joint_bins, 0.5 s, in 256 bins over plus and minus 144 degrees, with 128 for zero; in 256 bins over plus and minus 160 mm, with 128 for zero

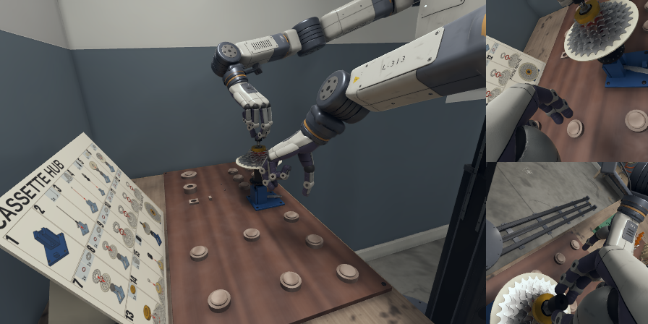R joints 69 7 -83 50 109 -84 -99, 540 16 1044, -1 1 -100, -73 69 1, 14, tips 14 30 124, 24 61 125, 6 57 126, -10 40 66, -21 39 60. L joints 44 55 -84 112 22 -45 54, 462 179 963, 0 0 -100, -91 42 0, 61, tips 15 -8 124, 24 -85 125, 6 -85 125, -10 -40 66, -21 -39 60. Torso joints 922. Base. Camera 488 693 1210, 13 -93 -34, -99 -13 -5

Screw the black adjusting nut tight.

128 142 123 154 111 159 183 0 129 134 127 127 124 128 128 128 127 128 128 125 129 128 125 128 128 128 128 128 128 128 164 128 128 128 128 128 128 128 128 128 128 128 128 128 128 128 127 128 128 128
